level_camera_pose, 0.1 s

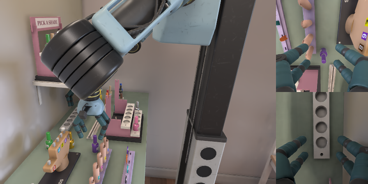R -302 469 939, -2 93 -38, -100 0 5, 58, tips 19 -37 131, 19 37 131, -19 38 131, -19 -37 131. L -139 391 568, 0 100 0, -100 0 8, 50, tips 19 33 131, 19 -34 131, -19 -33 131, -19 33 131. Base. Camera 511, 2 37 93, 100 -6 0
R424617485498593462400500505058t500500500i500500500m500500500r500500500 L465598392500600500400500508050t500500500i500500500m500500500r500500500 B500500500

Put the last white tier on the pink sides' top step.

R425621485498593462400500505035t500512500i500488500m500489500r500511500
